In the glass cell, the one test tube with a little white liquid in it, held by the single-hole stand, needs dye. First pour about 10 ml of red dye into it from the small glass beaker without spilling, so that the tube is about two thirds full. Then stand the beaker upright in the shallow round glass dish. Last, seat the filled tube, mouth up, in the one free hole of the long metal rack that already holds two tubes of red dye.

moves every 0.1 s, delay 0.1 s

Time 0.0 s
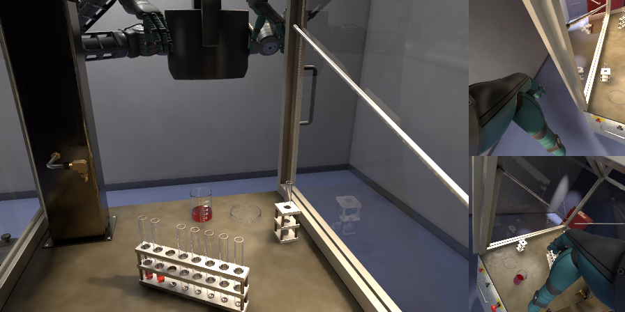C521 R448514480514599498565490424096t515488623i521606624m504606625r487607622e356518530 L526515529488599496414492550096t515512623i521394624m504394625r487393622e590461586

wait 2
R500501500
R500502500501500499500
R499504500501501498500e500507501
R499505500501502497500e499509502
R499507501502502497500e498512503
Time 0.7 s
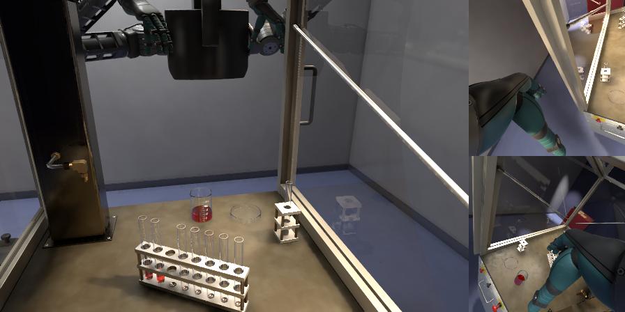C521 R448515480516599499564489424096t515488623i521606624m504606625r487607622e355520531 L526515529488599496414492550096t515512623i521394624m504394625r487393622e590461586

R498508500502502496500e498512504
R498510500503502496500e497513505
R497511500503503496500e498515505
R496512500503504495500e496517508
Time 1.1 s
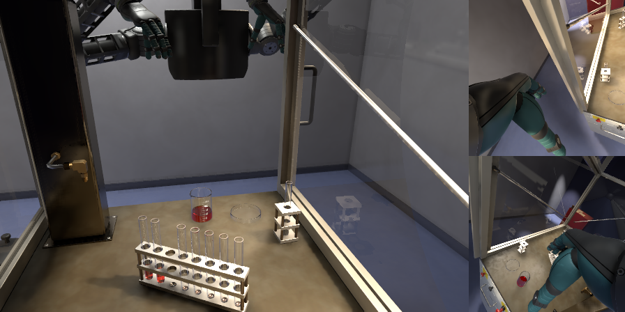C521 R447518480521598502561488422096t515488623i521606624m504606625r487607622e354526532 L526515529488599496414492550096t515512623i521394624m504394625r487393622e590461586

R495513500503505494500e497519509
R493514501504505494500e494519512
R492515501504505494500e496520512
R490516500504506494500e495519514
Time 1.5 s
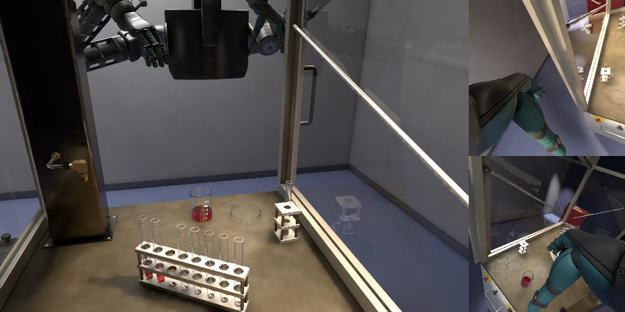C521 R445524480529595505554488417096t515488623i521606624m504606625r487607622e352533537 L526515529488599496414492550096t515512623i521394624m504394625r487393622e590461586

R489517500504507494500e496519515
R487517501505507495500e494518517
R487517501504508495500e494517518
R485517501504508495500e493515520
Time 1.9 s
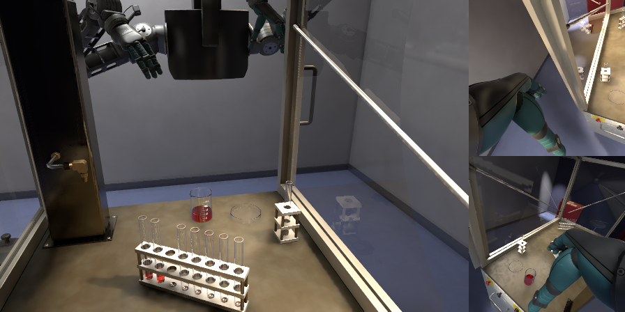C521 R440530481538592508545489411096t515488623i521606624m504606625r487607622e350541544 L526515529488599496414492550096t515512623i521394624m504394625r487393622e590461586

R484517502504508496500e493515521
R483517503504509496500e493512522
R482517503504509497500e492511523
R481517503504509498500e492508523
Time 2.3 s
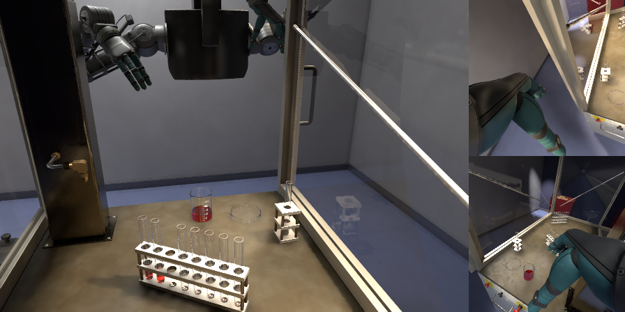C521 R434537481545589507533491406096t515488623i521606624m504606625r487607622e347547553 L526515529488599496414492550096t515512623i521394624m504394625r487393622e590461586

R481516503503509498500e493506523
R482515504503509498500e492505524
R482514505503508499500e493503522
R482512505502508500500e493501521
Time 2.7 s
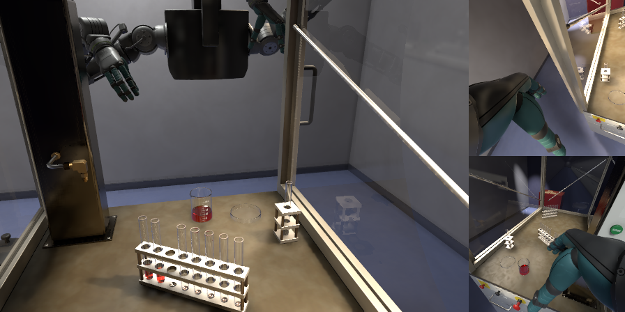C521 R426544483548587505520495402096t515488623i521606624m504606625r487607622e344549563 L526515529488599496414492550096t515512623i521394624m504394625r487393622e590461586

R483511505502507500500e493499520
R485511505502507500500e494498519
R486509505502506501500e494497517
R487508504501505501500e495497515
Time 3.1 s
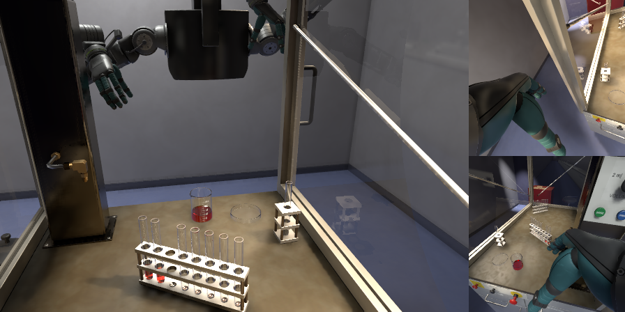C521 R420548485549587503510498401096t515488623i521606624m504606625r487607622e341549571 L526515529488599496414492550096t515512623i521394624m504394625r487393622e590461586

R488508504501505501500e496497513
R490506504501504501500e496496512
R492505503501503501500e497496509
R494504502501503501500e497497507
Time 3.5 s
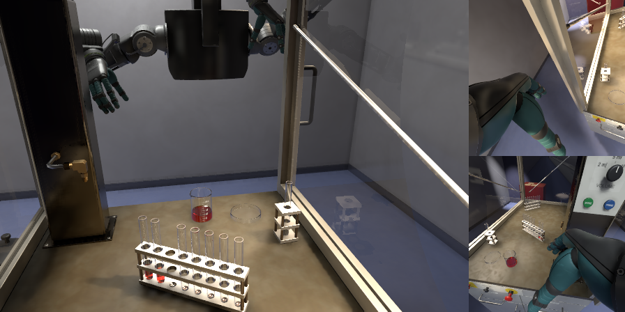C521 R415551486548588501504499400096t515488623i521606624m504606625r487607622e339547576 L526515529488599496414492550096t515512623i521394624m504394625r487393622e590461586

R495503502e498498506
R496501502e498498505
R498501501500501500500
hold
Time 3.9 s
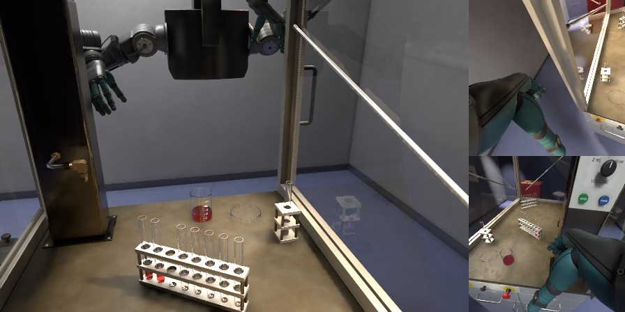C521 R413552487547588500502500400096t515488623i521606624m504606625r487607622e339547578 L526515529488599496414492550096t515512623i521394624m504394625r487393622e590461586

hold
B500500502
B500500510
B500500524
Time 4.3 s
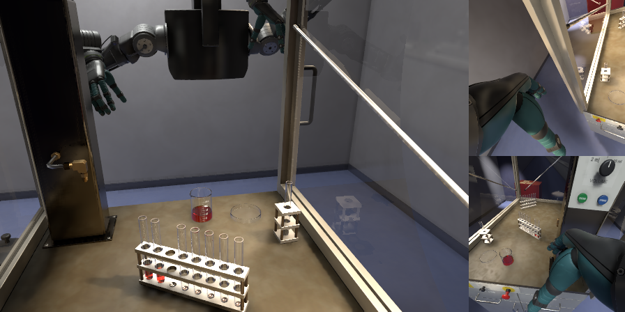C521 R414552487547588500501500400096t515488623i521606624m504606625r487607622e339547577 L527515530488599496414492550096t515512623i521394624m504394625r487393622e590461587

B500500540
B500500554
B500499564
B500499571
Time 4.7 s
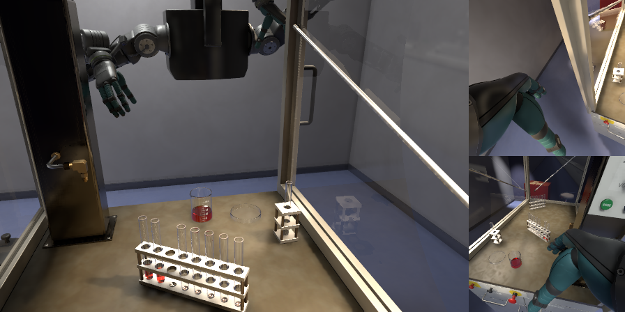C521 R429552481547588506513500401096t515488623i521606624m504606625r487607622e345547559 L536515537489599495408492539096t515512623i521394624m504394625r487393622e592461605

B500499575
B500500575
B500500571
B500500564
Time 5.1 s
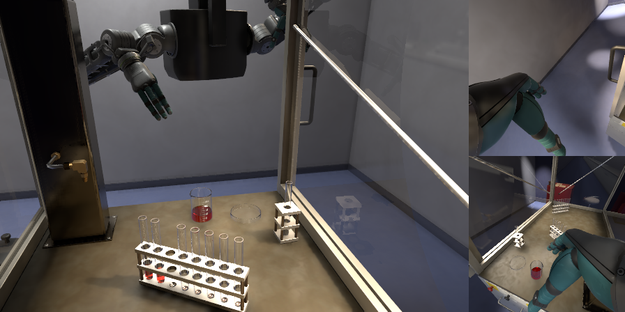C521 R458552475544588516534500406096t515488623i521606624m504606625r487607622e359547533 L550515552490599492402492518096t515512623i521394624m504394625r487393622e591461630

B500500554
B500500541
B500500526
hold
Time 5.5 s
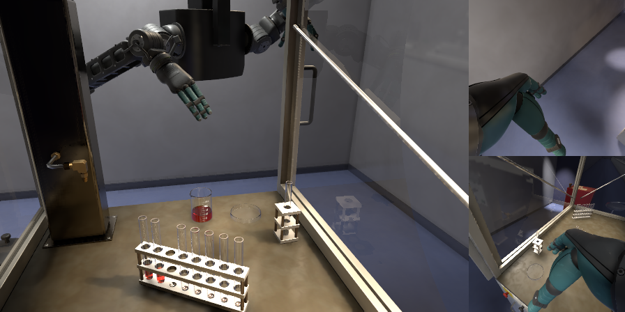C521 R476552474542588522547500411096t515488623i521606624m504606625r487607622e368547521 L557515564491599491400492505096t515512623i521394624m504394625r487393622e588461644

hold
hold
hold
hold
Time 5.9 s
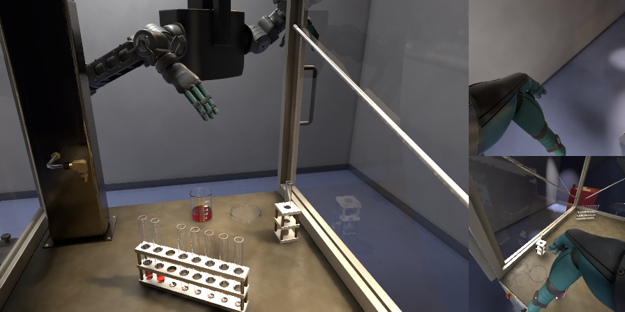C521 R478552474541588522548500412096t515488623i521606624m504606625r487607622e370547519 L558515565491599491400492503096t515512623i521394624m504394625r487393622e587461646

R496512493501502498500t500505501i500495501m500495500r500495500
R491525485501504497500
R487538478502506495500t500505501i500495501m500495500r500495500
R485543473502507494500t500505501m500499500r500497500
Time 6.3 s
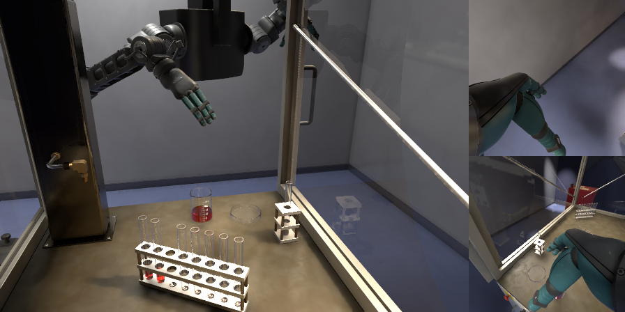C521 R476559470545587522545499411094t515493624i521601625m504602625r488602622e370553525 L558515565491599491400492503096t515512623i521394624m504394625r487393622e587461646

R484547471503508494500t500511502i500494501m500498500
R483548471503509494500t499500500i500499500
R483547471502509494500t500497499e504516517
R484546473502508494500i500503499e505513513
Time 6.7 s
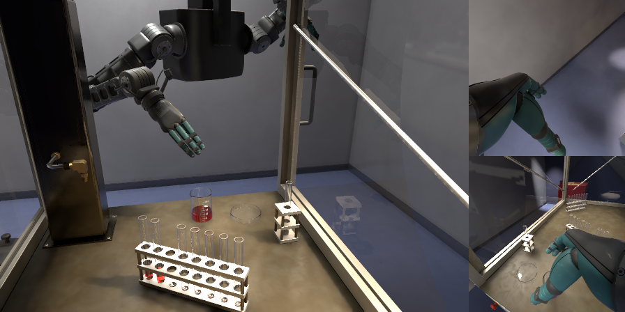C521 R470578458555581520534500406085t515498625i521597626m504600625r488600622e371562534 L558515565491599491400492503096t515512623i521394624m504394625r487393622e587461646

R487538477501506495500
R490528483501505496500
R495515491
hold
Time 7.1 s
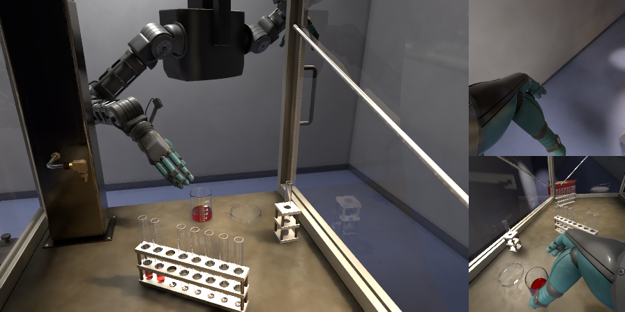C521 R465592450562577517527500404090t515495624i521599625m504600625r488600622e373565536 L558515565491599491400492503096t515512623i521394624m504394625r487393622e587461646

R500500499
hold
R501501500t500505500i500494500m500495500r500495500
R507507500
R514516501t500502500i500499500m500499500r500496500
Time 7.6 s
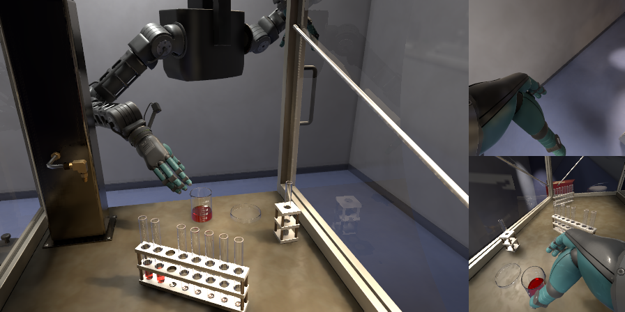C521 R465593449562577517526500404084t515497624i521595625m504597625r488597622e374566536 L558515565491599491400492503096t515512623i521394624m504394625r487393622e587461646

R519524501499500500500t500509501i500495501m500497500
R521529502t500501500i500499500m500498500
R517529502
R512527501
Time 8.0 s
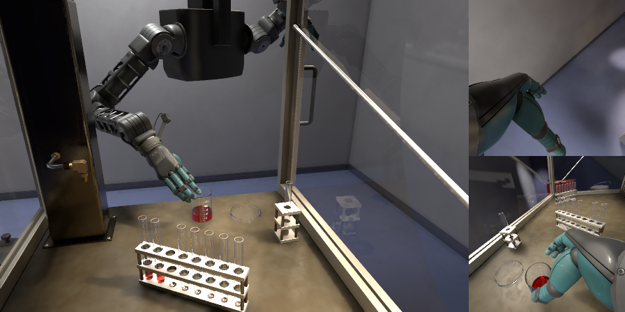C521 R473603450562577516527499404076t515502625i521592626m504594625r488594622e379570535 L558515565491599491400492503096t515512623i521394624m504394625r487393622e587461646

R507522501i500501500
R504516501
R501508501
hold
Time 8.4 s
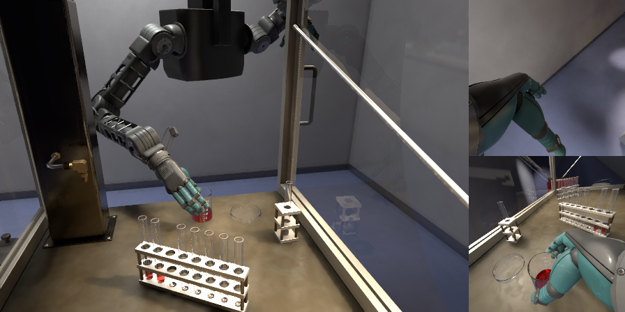C521 R476612450562577516526499404078t515500624i521594625m504594625r488594622e381573536 L558515565491599491400492503096t515512623i521394624m504394625r487393622e587461646

R500500500
hold
Rt500506500i500495500m500495500r500495500
hold
Rt500505500i500495500m500495500r500495500
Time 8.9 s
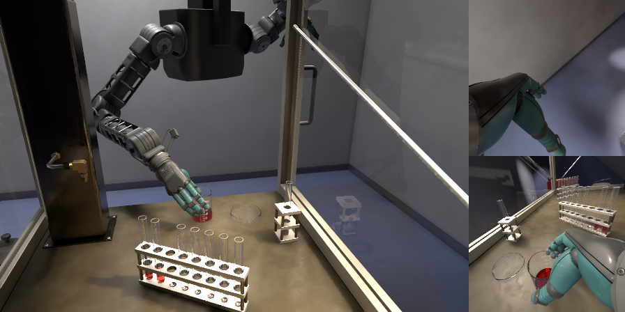C521 R476612450562577516526499404073t515503624i521591625m504591625r488592622e381573536 L558515565491599491400492503096t515512623i521394624m504394625r487393622e587461646

Rt500505500i500495500m500495500r500495500
Rt500505500i500495500m500495500r500495500
Rt500505500i500495500m500495500r500495500
Rt500505500i500495500m500495500r500495500
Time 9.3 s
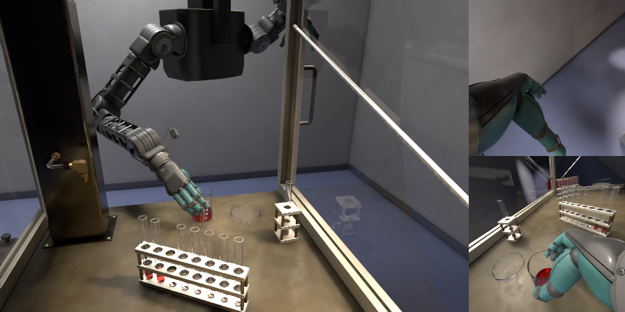C521 R476612450562577516526499404060t515509624i521584625m504585625r488585622e381573536 L558515565491599491400492503096t515512623i521394624m504394625r487393622e587461646

Rt500504500i500495500m500495500r500495500
Rt500499500i500499500m500495500r500495500
Rt500504500i500498500m500499500r500495500
Rt501514499i500494499m500498499
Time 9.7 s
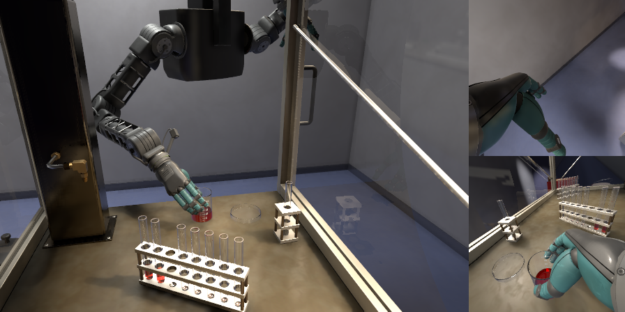C521 R476612450562577516526499404056t515510624i521581625m504580626r488579622e381573536 L558515565491599491400492503096t515512623i521394624m504394625r487393622e587461646

Rt501523497i500489499m500496499
Rt501522497i500488499m500494499
Rt501522496i500486498m500492498r500498500
hold
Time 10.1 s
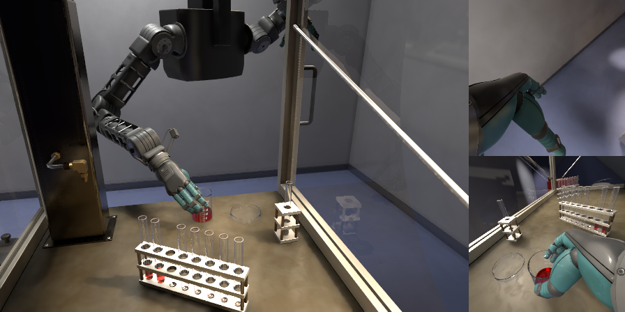C521 R476612450562577516526499404053t515514624i521581625m504581625r488576622e381573536 L558515565491599491400492503096t515512623i521394624m504394625r487393622e587461646

hold
R501485499t503533492i499480497m500489498
R503471497499499500500t504541487i499475495m500486497
R513464486498495502500t504542487i499474495r500494499
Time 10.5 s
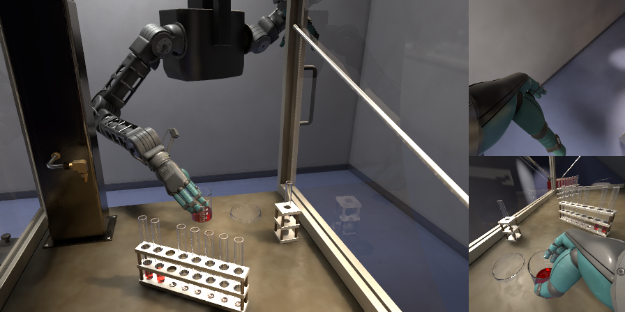C521 R476608450562577516526499404052t515514624i521581625m504581625r488575622e381571535 L558515565491599491400492503096t515512623i521394624m504394625r487393622e587461646

R523468476498490504500t504542487i499473494m501484497
R533474467497487505500r500494499
R536481465496486506500
R537484464496485507500t502543486m500485497
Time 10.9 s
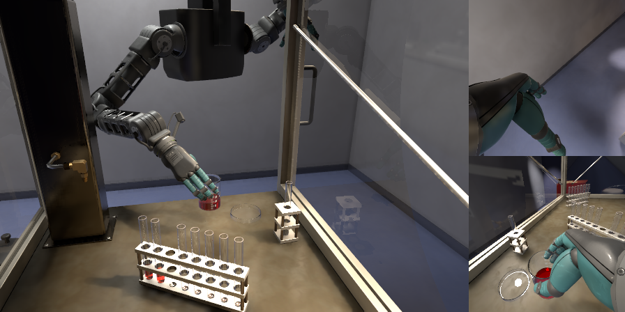C521 R486597440554581522540498408051t516514625i521580625m504580625r487573622e391567516 L558515565492599491400492503096t515512623i521394624m504394625r487393622e587461646

R537484463496485507500r501497499
R538483463496485506500
R539483464496485506500
R539483464496485506500r500495499
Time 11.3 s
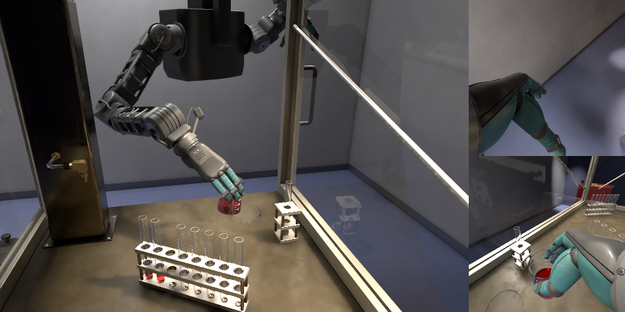C521 R499592427543586527557498418051t516514624i521580625m503580625r488573621e407563503 L558515565492599491400492503096t515512623i521394624m504394625r487393622e587461646

R538482465495486506500
R534484473493488508500
R528487483490491510500
R520491494488495511500t501543486m501485496r501497499
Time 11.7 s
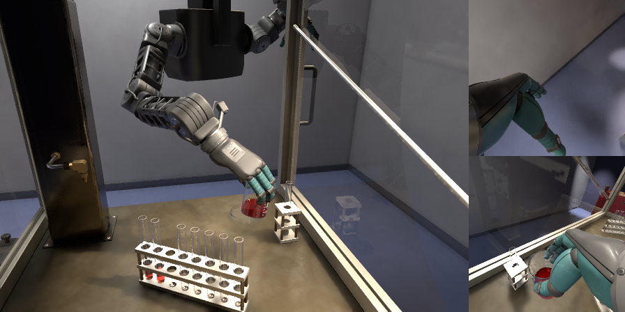C521 R515585413526592528574500433051t516514624i521580625m503580625r487573621e438548490 L558515565492599491400492503096t515512623i521394624m504394625r487393622e587461646

R514494503487498511500
R510496509487500512500
R509497511487500511500
R509496510486500511500
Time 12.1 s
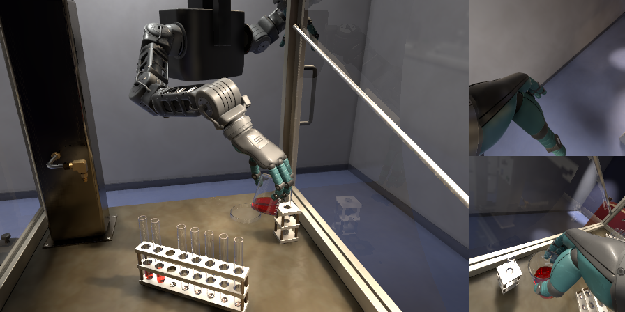C521 R520583414509599512576500435051t515514624i521580625m504580625r488574621e438548490 L558515565491599491400492503096t515512623i521394624m504394625r487393622e587461646

R508497509486500511500
R507497508487500511500
R507498508488500511500
R507498507487500511500
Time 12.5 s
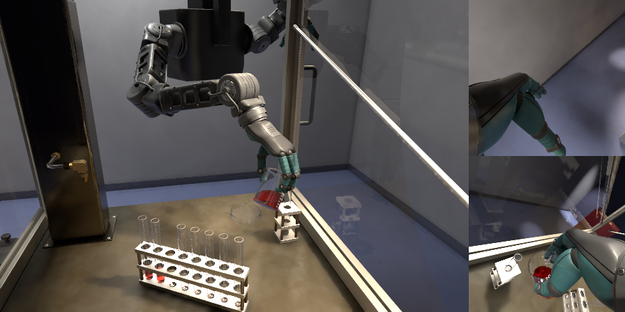C521 R523581417494600492576500435051t515514624i521580625m504580625r488574621e437549490 L558515565491599491400492503096t515512623i521394624m504394625r487393622e587461646

R507499507487499511500
R505499506489499510500
R504499505491500508500
R503499503493500506500
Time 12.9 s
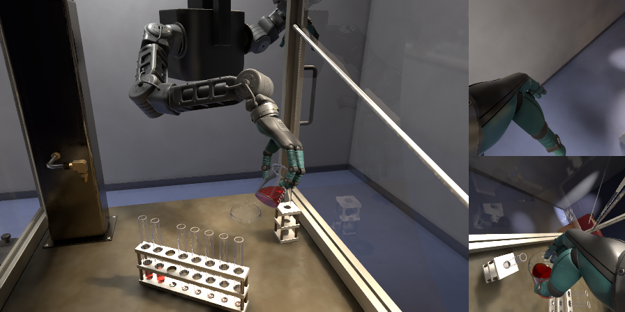C521 R525581419480595476576500435051t515514624i521580625m504580625r488574621e439549491 L558515565491599491400492503096t515512623i521394624m504394625r487393622e587461646

R503499503494500505500
R502499503495500505500
R502499503495500504500
R502500501497500503500
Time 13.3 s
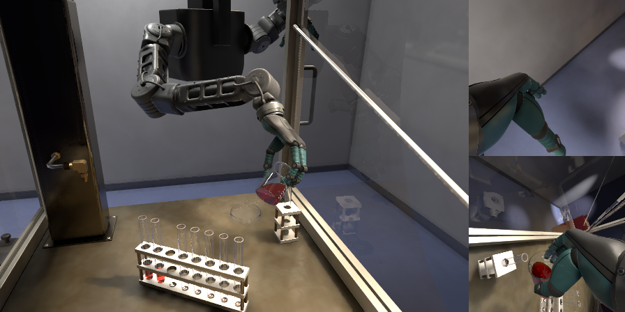C521 R525581420473591468576500435051t515514624i521580625m504580625r488574621e440549491 L558515565491599491400492503096t515512623i521394624m504394625r487393622e587461646

R501500500
hold
hold
hold
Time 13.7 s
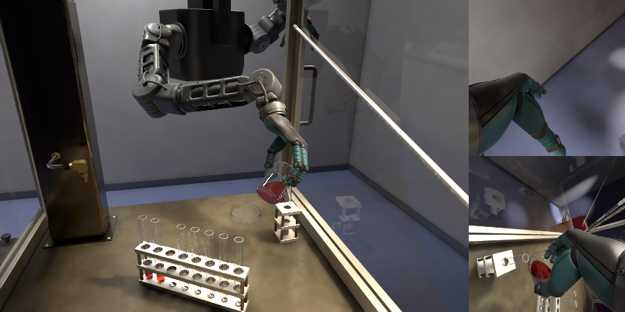C521 R526581420471590466576500435051t515514624i521580625m504580625r488574621e441549491 L558515565491599491400492503096t515512623i521394624m504394625r487393622e587461646

Rt500543486m501485496r500496499
hold
hold
hold
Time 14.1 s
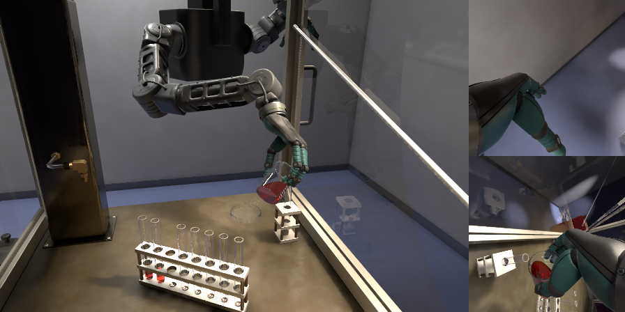C521 R526581420471590466576500435051t514514624i521580625m504580625r487574621e441549491 L558515565491599491400492503096t515512623i521394624m504394625r487393622e587461646

hold
hold
hold
hold
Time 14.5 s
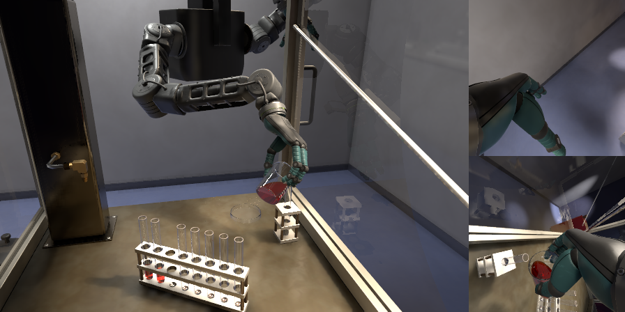C521 R526581420471590466576500435051t514514624i521580625m504580625r487574621e441549491 L558515565491599491400492503096t515512623i521394624m504394625r487393622e587461646

Rt503543486
hold
R500500500499500500500
hold
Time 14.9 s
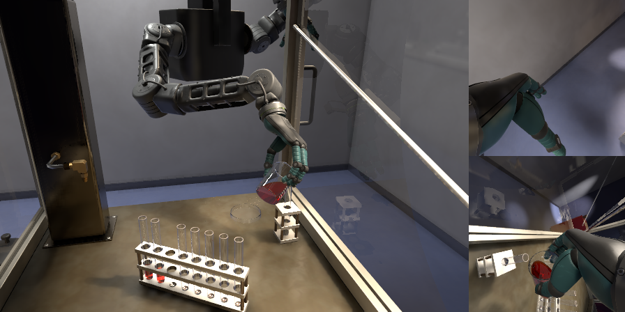C521 R526581420471590466576500435051t514514624i521580625m504580625r487574621e440549491 L558515565491599491400492503096t515512623i521394624m504394625r487393622e587461646

R501501500
R501501500499501501500
R501501500
R501501500
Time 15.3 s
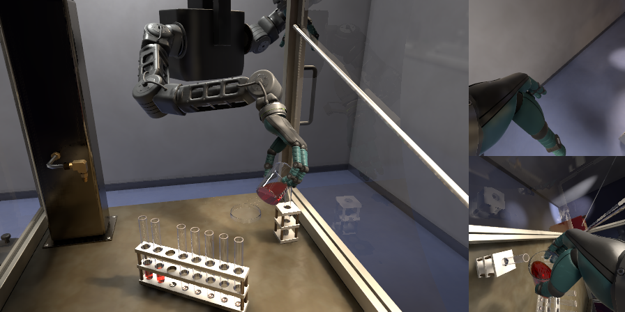C521 R526581420470589465576500434051t514514624i521580625m504580625r487574621e441549491 L558515565491599491400492503096t515512623i521394624m504394625r487393622e587461646

R501501499499501500500
Rt504543486
hold
hold
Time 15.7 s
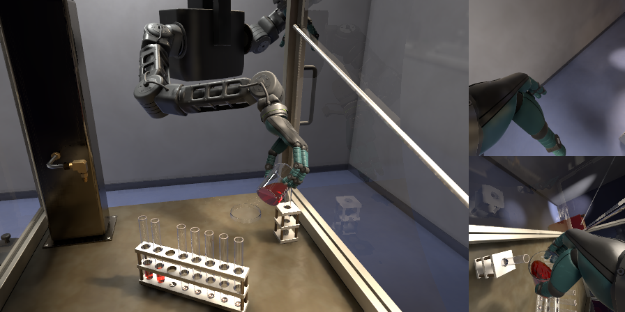C521 R526581420470589465575499434051t514514624i521580625m504580625r487574621e441549491 L558515565491599491400492503096t515512623i521394624m504394625r487393622e587461646

hold
R500500500
hold
hold
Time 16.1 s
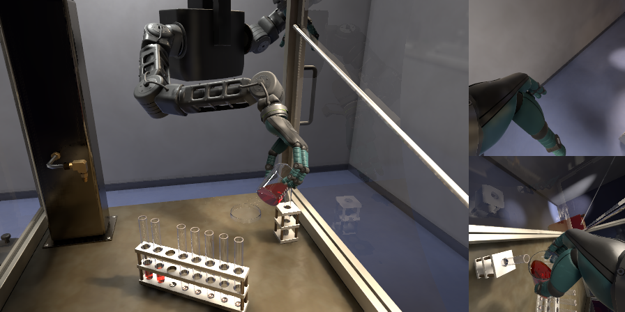C521 R526582420470589465575499434051t515514624i521580625m504580625r487574621e441549491 L558515565491599491400492503096t515512623i521394624m504394625r487393622e587461646

hold
hold
hold
hold
